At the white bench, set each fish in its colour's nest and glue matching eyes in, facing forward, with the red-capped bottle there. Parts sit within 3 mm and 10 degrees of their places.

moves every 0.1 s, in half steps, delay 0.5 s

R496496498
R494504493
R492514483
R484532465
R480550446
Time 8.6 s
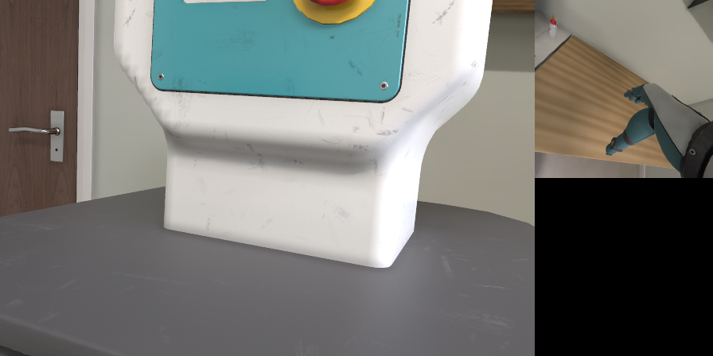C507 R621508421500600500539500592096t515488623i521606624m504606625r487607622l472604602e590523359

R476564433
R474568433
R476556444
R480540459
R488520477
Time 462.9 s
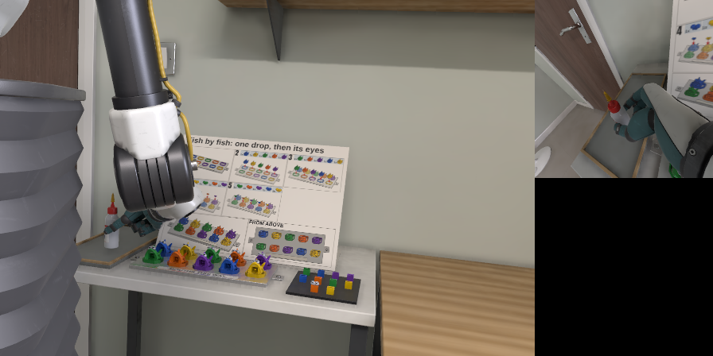C507 R419564514417556503503500600014t515526624i515566626m507545562r490542556l478542551e464517411

R498506499
R498504499t501508498i501492498r500501500
Rt500503500i500497500
Rt500499500i500501500r500499500
Rt500497500i500503500r500499500
Rt500495500i500505500
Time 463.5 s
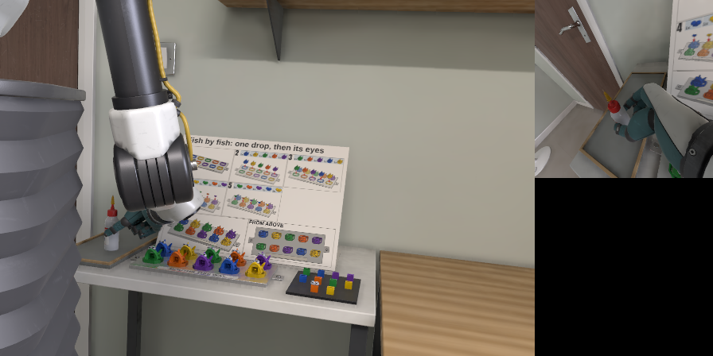C507 R419566514417556503503500600014t515526624i515566626m507545562r490542556l478542551e464517411

Rt500489499i500511499m500499505r500499504l500498504
Rt500493500i500509500m500498507l500499503
Ri500505500m500498508r500499508l501498506
Rm499500506l500499503
Rm499501505
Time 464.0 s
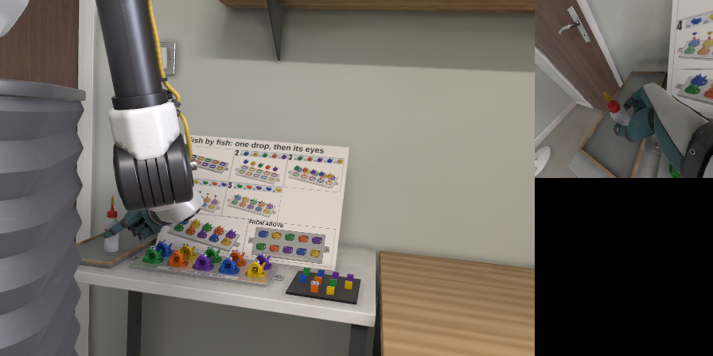C507 R419566514417556503503500600018t515524625i515568626m507545562r490542556l478542551e464517411

Rr500500502l500500502
Rr500500502
hold
Rl500500502
hold
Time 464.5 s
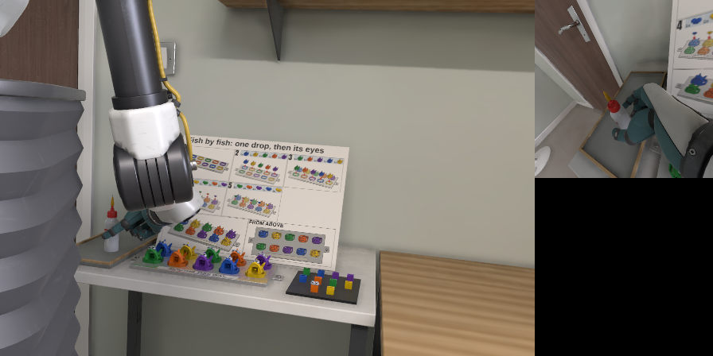C507 R419566514417556503503500600029t515516625i515577626m506543571r490540564l478539556e464517411

hold
R503488499l501500501
R512478498
R522464499
R534454497501498498500t500506500i500493500
R546454494506490492500t500513500i500487500
R555464489509480484500
R565478484515468474500t501505499i501494499r500500499l500500499
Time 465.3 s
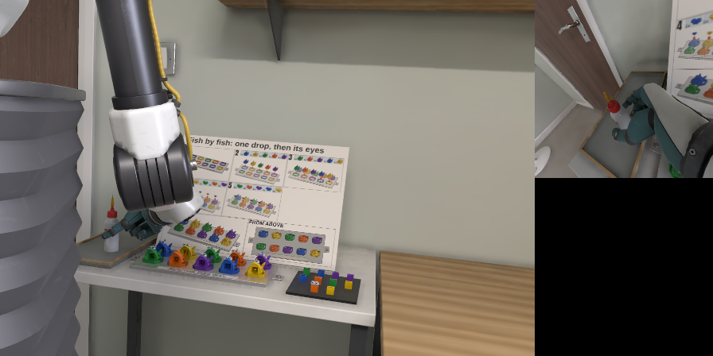C507 R419566514417556503503500600029t515516625i515577626m506543574r490540566l478539559e464517411

R575490477518460468500t500503500i500497500l500499500
R583500472519456465500i500499500
R589502468517454466500t500502500
R595504464516454468500
R598506463515456469500r500500501
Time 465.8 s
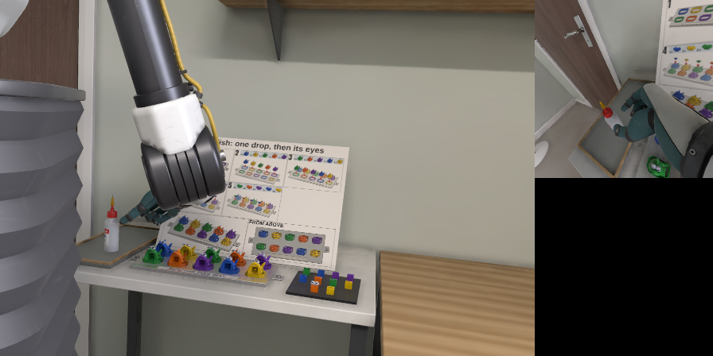C507 R429557513421561499497497600014t515526625i515567626m506543574r490540566l479539560e476514410

R597506461514458471500l500501500
R600506460513458475500
R598506459511460479500
R598506459510462481500
R599504457512464481500
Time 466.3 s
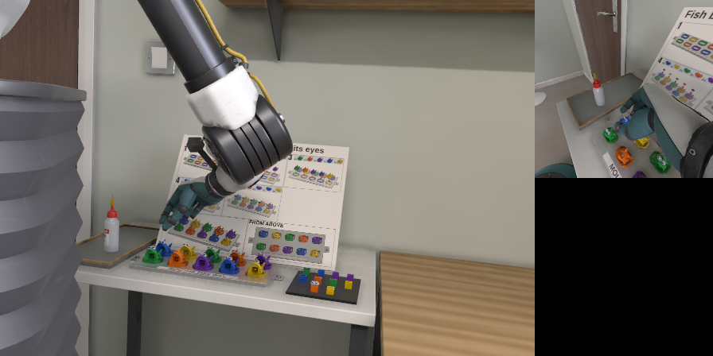C507 R452558505445582485458488590010t515529624i515565626m506544574r490540566l479539560e496503414

R599502455511466483500
R600502453513468486500
R598502453512468488500
R600502453514470488500
R596502452515470489500
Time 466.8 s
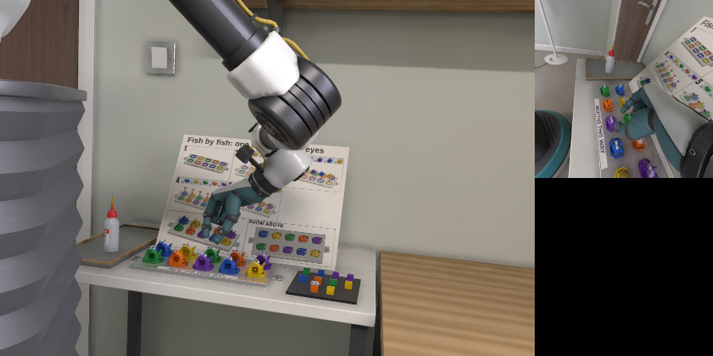C507 R478560495470593480427491568010t515530624i515565626m506544574r490540566l479539560e509491415

R597502450517472490500
R590506451521472492500
R574514460519478495500
R552522470517482496500
R527524483510490498500
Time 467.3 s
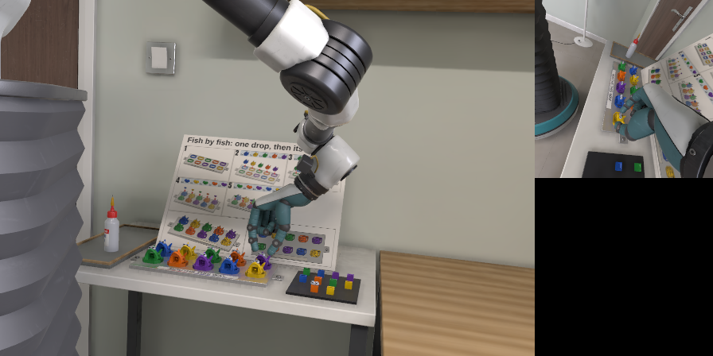C507 R505562484487598485411495544010t515530624i515565626m506544574r490540566l479539560e518479415

R509518493
R499508497
hold
hold
hold
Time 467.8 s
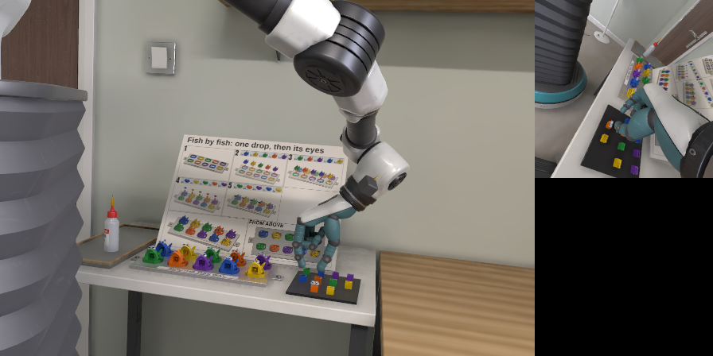C507 R526566473494600499403494524010t515530624i515565626m506544574r490540566l479539560e521474414

hold
R496504500
R494510499
R494512499
R496510500
R496508498
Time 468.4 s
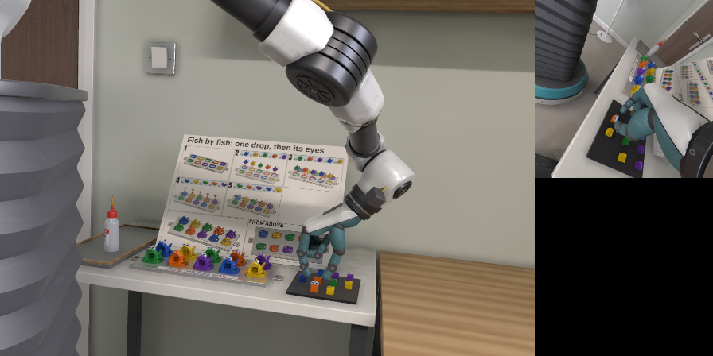C507 R528568473495600501403495522010t515530624i515565626m506544574r490540566l479539560e519477415

R496504498
R498500499
hold
hold
hold
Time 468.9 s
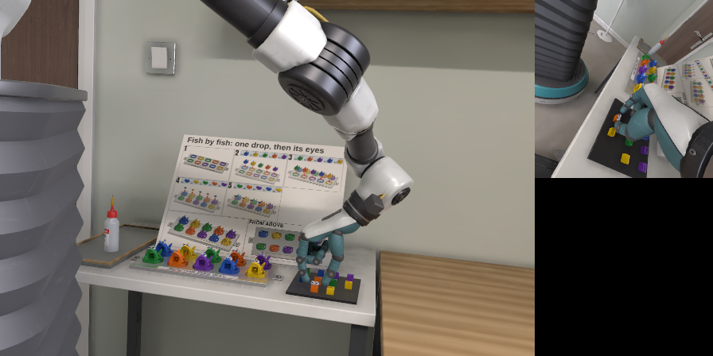C507 R528572473495600501403495522010t515530624i515565626m506544574r490540566l479539560e517480416

Rt500504501i501494500
hold
Rt500504500i501493500
Ri500497499
Rt500504498i500495498m500500499r500500498l500500499
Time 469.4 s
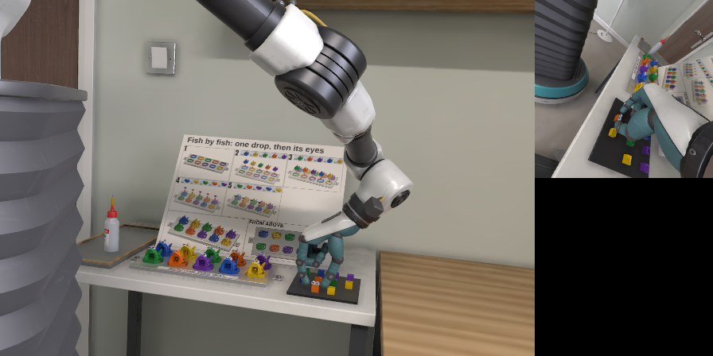C507 R528573473495600501403495522009t515530624i515565626m506544574r490540566l479539560e516481417

Rm500500498r500500497l500500498
Ri500496499m500500497
Ri500497499r500500498l500500498
hold
hold
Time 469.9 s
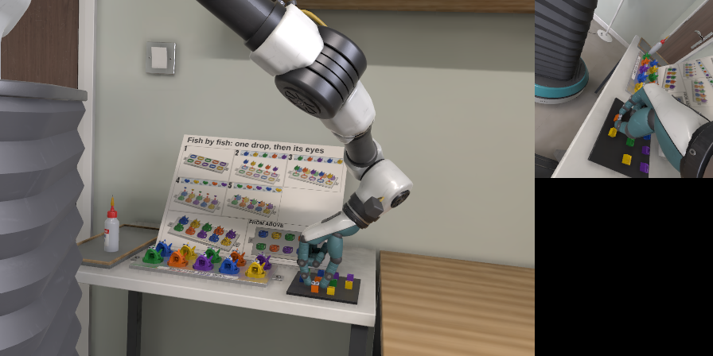C507 R528573473495600501403495522005t515532625i516560626m506544574r490540566l479539560e516481417

hold
hold
R496494498
hold
hold
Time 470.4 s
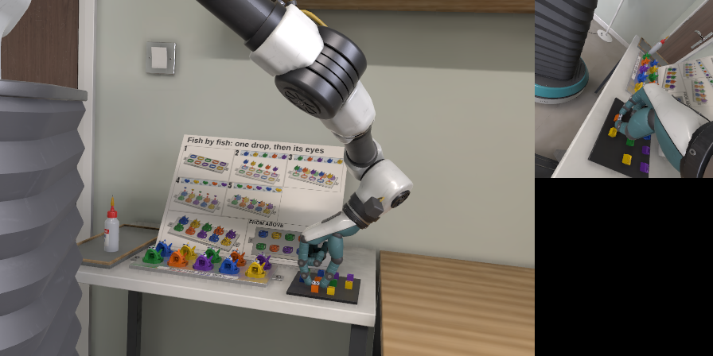C507 R528573473495600501403495522005t515532624i516560626m506544571r490540563l478539557e516481417

hold
R496492498
R496488500
R496484498
R498478499
R498476499
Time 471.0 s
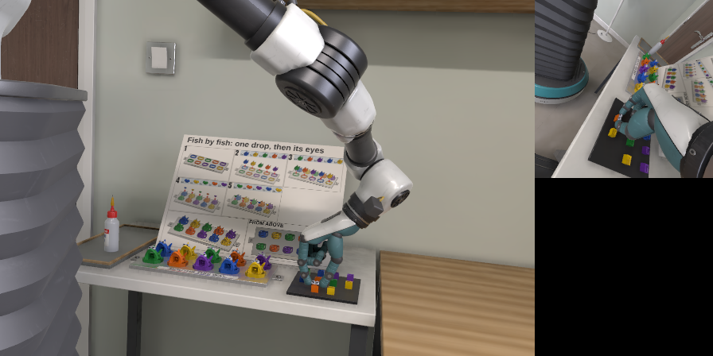C507 R528572473495600501403495522005t515532624i516560626m506544571r490540563l478539557e516481417

R496476498
R496482498
hold
hold
hold
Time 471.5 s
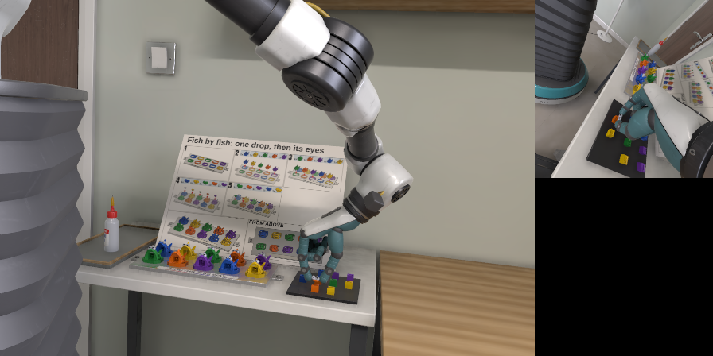C507 R528570473495600501403495522005t515532624i516560626m506544571r490540563l478539557e518479416

R482494506497496501500
R465490511496492500500
R439484522493488501500
R418482528492484499500
R401482534490482498500
R396484536491482496500
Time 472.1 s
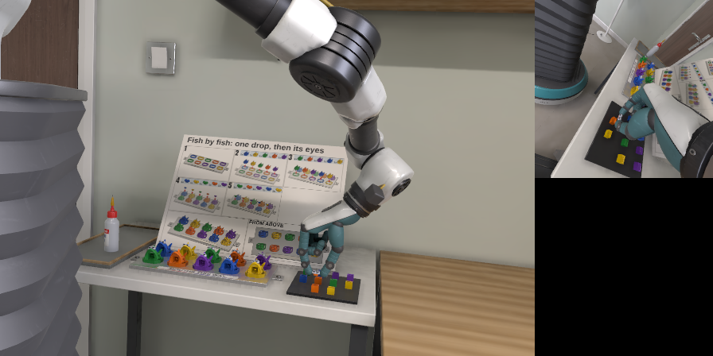C507 R528567473495600501403495522005t515532624i516560626m506544571r490540563l478539557e520476414

R393486537493486495500
R393486537497490492500
R394488535499494491500
R394488535502498490500
R393488533504502491500
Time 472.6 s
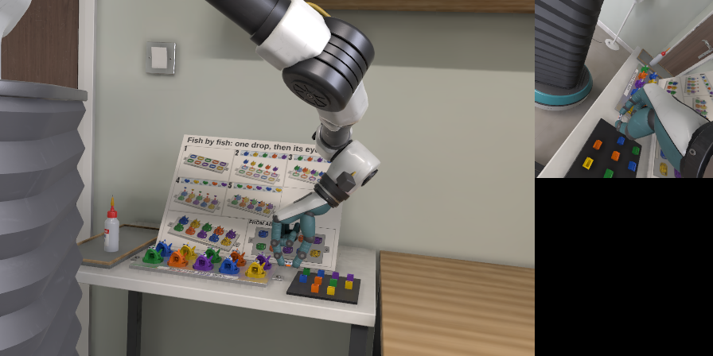C507 R512565478495600494401496511005t515532624i516560626m506544571r490540563l478539557e518480415

R395488533507508490500
R395490532508514491500
R401496530508520491500
R419506522507522490500
R439518515504520491500
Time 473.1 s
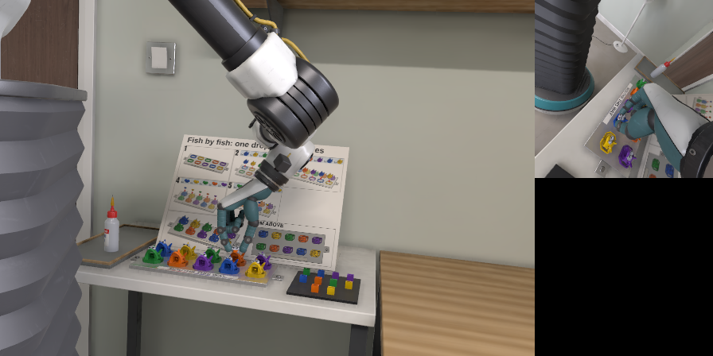C507 R486562487503600491400503503005t515532624i516560626m506544571r490540563l478539557e506493418

R464522509502512494500
R483518504
R496510498
hold
hold
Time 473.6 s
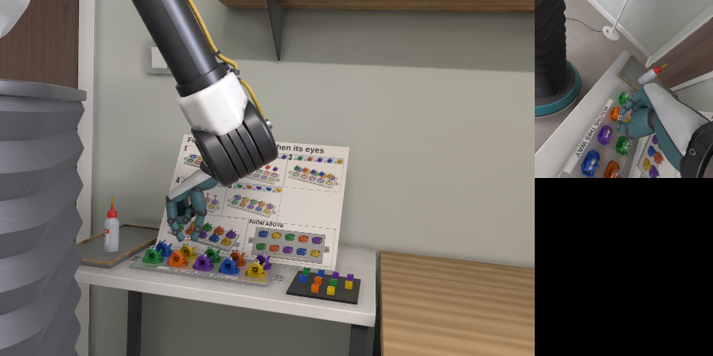C507 R461561495510599496402511516005t515532624i516560626m506544571r490540563l478539557e487508418

R498498499
hold
R499500502493500501500
R502502505481498505500
R503504508470498509500
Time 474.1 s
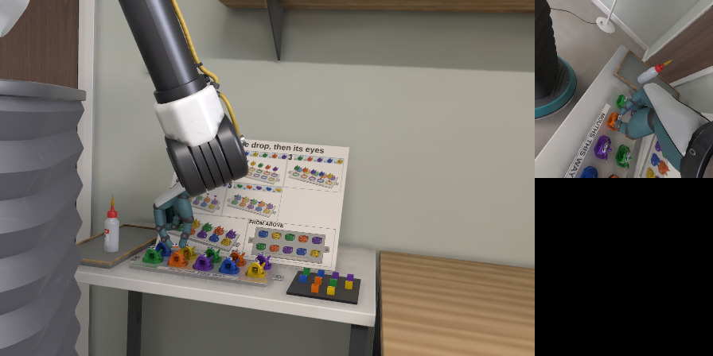C507 R457565497512599496403513522005t515532624i516560626m506544571r490540563l478539557e480511418

R502504510466502509500
R499504506472502505500
R499502502486502503500
R499502497
R499500497
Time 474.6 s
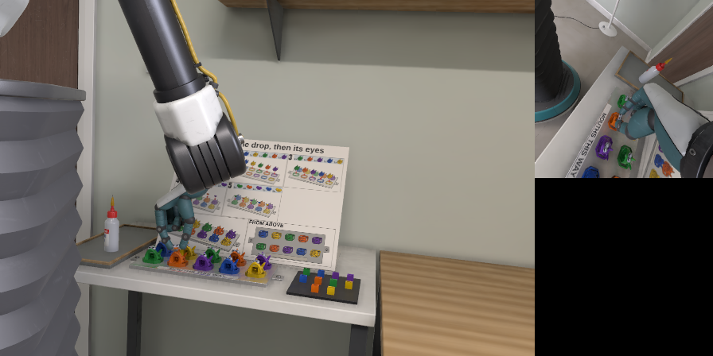C507 R457566497510599487403513520005t515532624i516560626m506544571r490540563l478539557e479511421

R499500497
R497500501
R497500501502500501500
R497498501506500502500
R499496497511500505500
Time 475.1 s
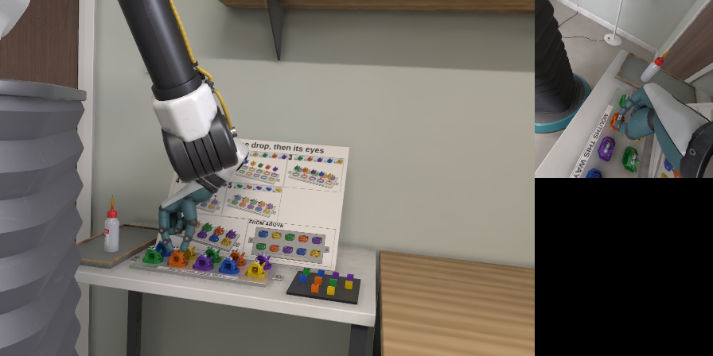C507 R457568497506596472403512519005t515532624i516560626m506544571r490540563l478539557e476509431

R501496494517500507500
R501496492522498509500
R502498490526498511500
R501498492522500509500
hold
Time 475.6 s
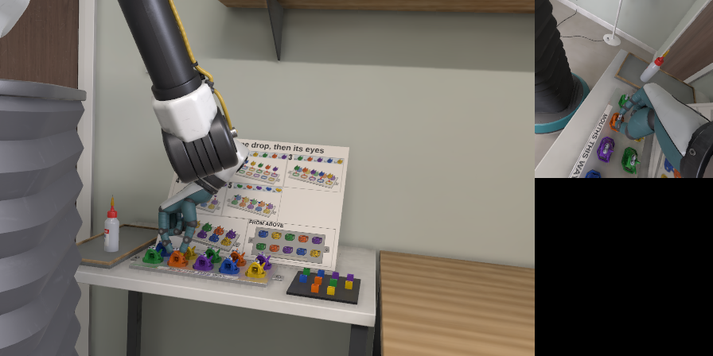C507 R457568498505596473402511519005t515532624i516560626m506544571r490540563l478539557e476509431

hold
hold
hold
R498498499
R501500498
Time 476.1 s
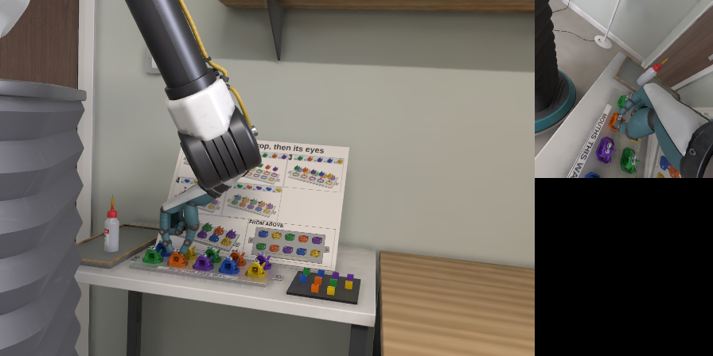C507 R457568497498600492402499520005t515532624i516560626m506544571r490540563l478539557e484509421

hold
hold
hold
R499498497509500504500
R501500494518500508500t500503500m500500499
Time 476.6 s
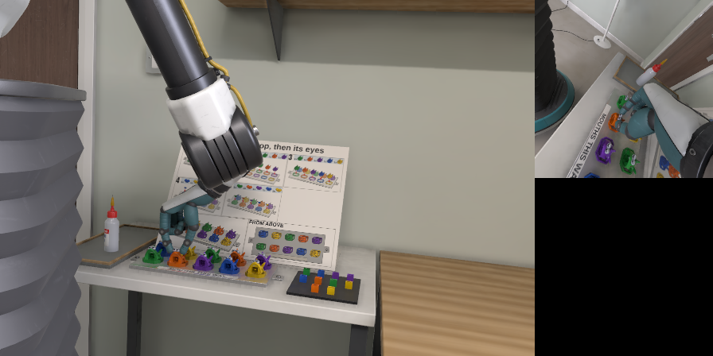C507 R457568497497600492402499520005t515532624i516560626m506544571r490540563l478539557e484508421

R501498494516500504500t500501500i500499500
Rt500499500i500501500m500500501
R498498499502500501500t500497500i499504500m500500501
Rt500496500i499505500
R498498499
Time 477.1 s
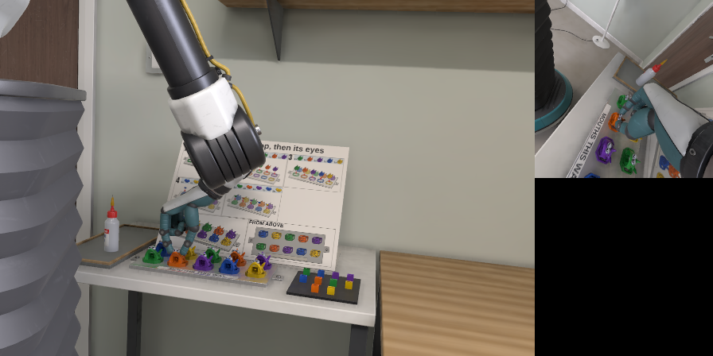C507 R457569497496600496402496520005t515532624i516560626m506544571r490540563l478539557e485508420

Rt500499500i500503500m500500501r500500501l500500501
Ri500502500r500500502l500500502
Rm500500502
Rr500500502
Rm500499501
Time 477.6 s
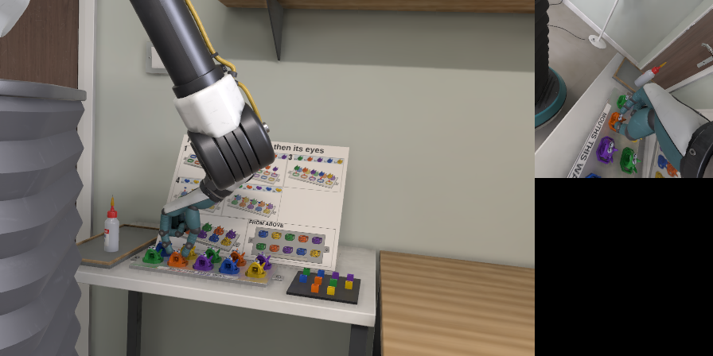C507 R458569496494600501402494519011t515528625i515563626m506544572r490540563l478539557e488508416

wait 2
R497490501l501500501
R496482500500502500500t501495500i500505500
R492472503497510503500t501489500i500511500
R486468507491522505500t500490500
R478468517487534510500
R469474522483544515500
R461480525481552520500t500499500
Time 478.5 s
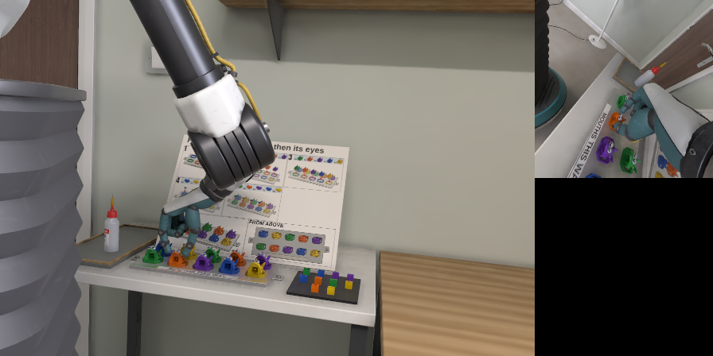C507 R458569496494600501402494519012t515528625i515566626m506543574r490540566l478539559e488507416

R459484524481552524500
R459488524480552526500
R459490524479552528500
R460492522479550528500
R460492522479548530500
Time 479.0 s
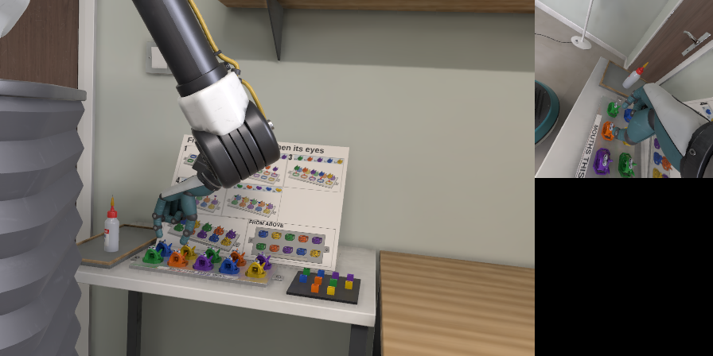C507 R453562499487599495409490541028t515518625i515576626m506543574r490540566l479539560e490507416

R461492520478546532500
R461494520479546534500
R464494519478544536500
R464494519478542536500
R464492519478540536500
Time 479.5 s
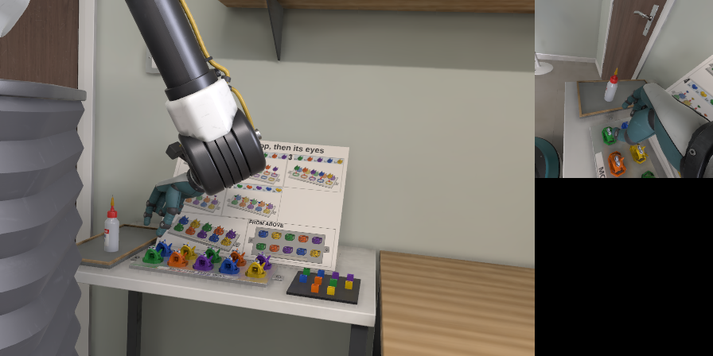C507 R442559505460591489441484579028t515517625i515577626m506543574r490540566l479539560e485510414

R465494516479538534500
R474494511484528528500
R482496507490518519500
R492496503496510509500
hold
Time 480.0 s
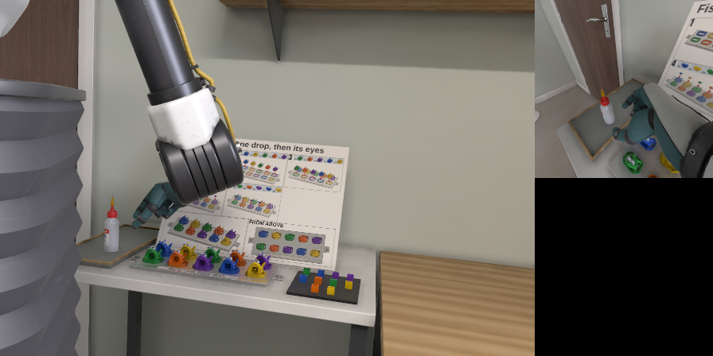C507 R432557511432573494480489597028t515517625i515577626m506543574r490540566l479539560e478513411

R498498499
hold
hold
R494504499
R487512499
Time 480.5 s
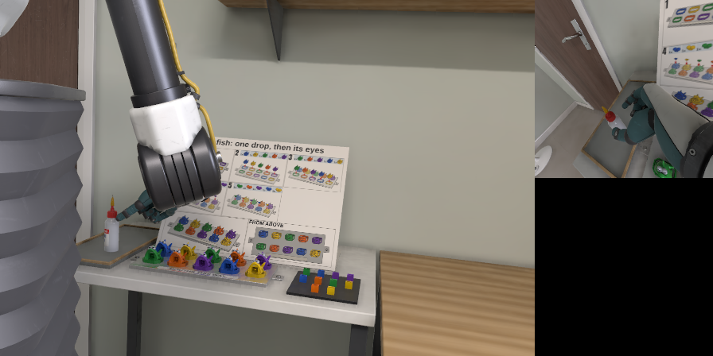C507 R426556514417556503503500600028t515517625i515577626m506543574r490540566l479539560e472515409

R481522498
R476530501
R474534500
R474532500
R480524500
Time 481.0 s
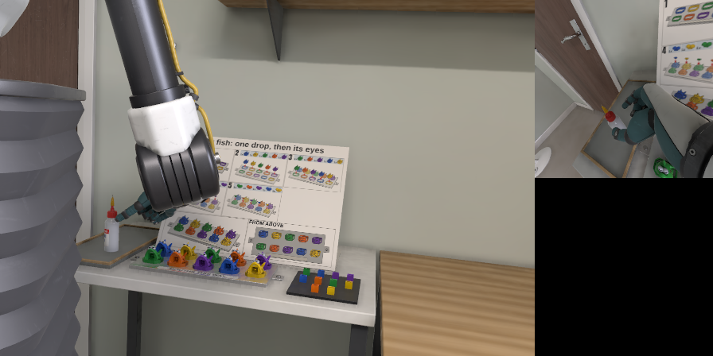C507 R425557514417556503504500600028t515517625i515577626m506543574r490540566l479539560e472516409

R487514501
hold
hold
hold
Rt500506500i500494500
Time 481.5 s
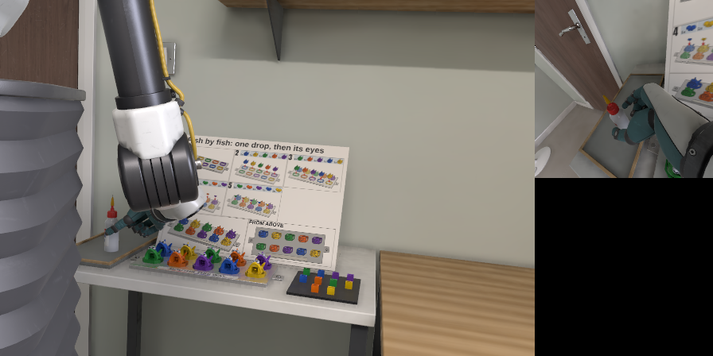C507 R420565514417556503503500600028t515517625i515577626m506543574r490540566l479539560e465517411

hold
Rt500506500i500494500
Rt500505500i500494500
Rt500505500i500494500
Rt500505500i500494500
Rt500505500
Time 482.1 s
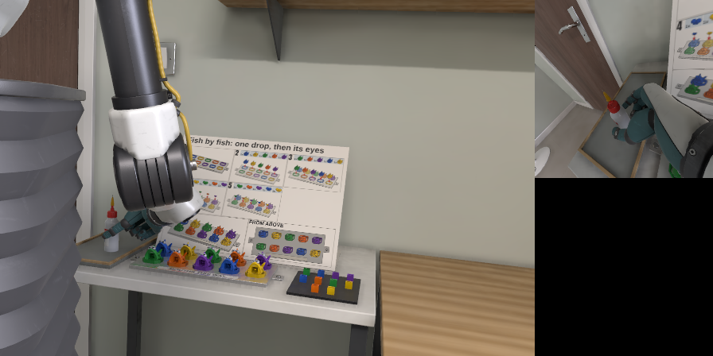C507 R419566514417556503503500600025t515519625i515574626m506543574r490540566l479539560e464517411

Rt500504499i500495499l500500499
Rt500508497i501491497m500500498r500500497l500500497
R498498499t500510497i501489497m500500497
Rt501512497i502488497m500500497
Ri501489498m500500497r500500497l501500498
Rt501511498m500500497l501500498
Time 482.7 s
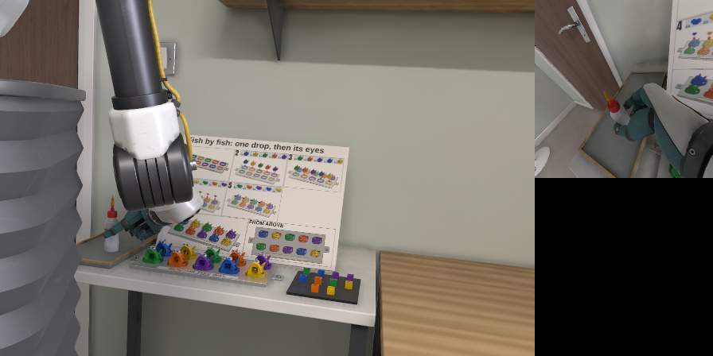C507 R419566514417556503504500600015t515526625i515567626m506543574r490540566l479539560e464517411

Ri501489497m500500497r500500497l501500498
Rm500500497r499500497l500500498
R498496499
R498490499m500500497r500501497l500500498
R498478499
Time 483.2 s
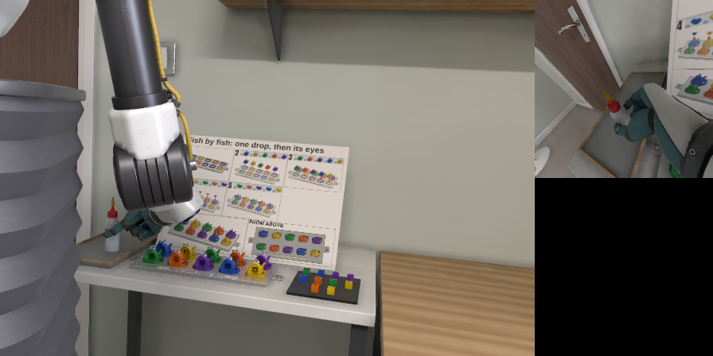C507 R419566514417556503504500600013t515526624i515566626m506543570r491540562l479540556e464517411

R507458499m500500497r500501498l500501498
R519438495
R534426493499500502500
R541424489m500501499r500501499l500501499
R534438491500500500500
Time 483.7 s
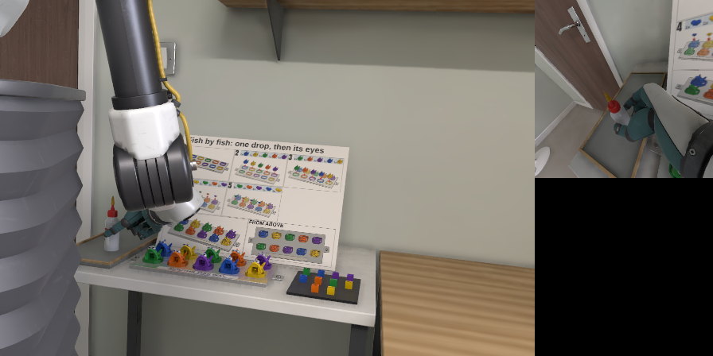C507 R419566514417556503504500600014t515526625i515565626m506543566r490540559l479540554e464517411

R523456492
R510476496m500501500r499502499
hold
hold
hold
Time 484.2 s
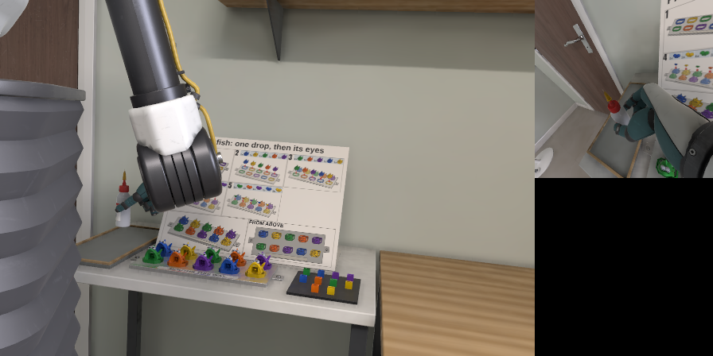C507 R425551513417556503504500600014t515526625i515565626m507544563r490541557l478541552e473516407

hold
B500498499
B499493497
B499486494
B498478492
B498471489
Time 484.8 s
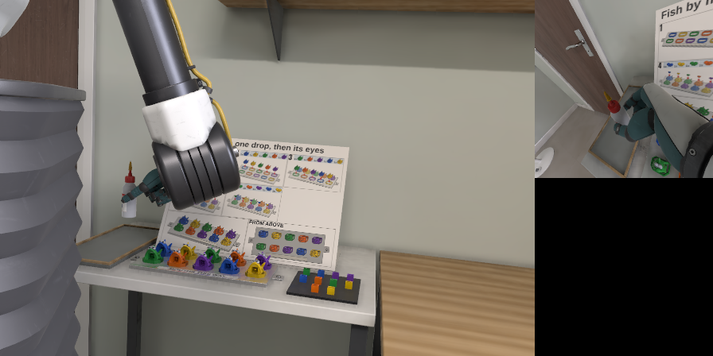C507 R429546512417556503504500600014t515526625i515565626m507545563r490543556l478542551e478514406

B497465486
B497460483
B496456482
B496454482
B496452481
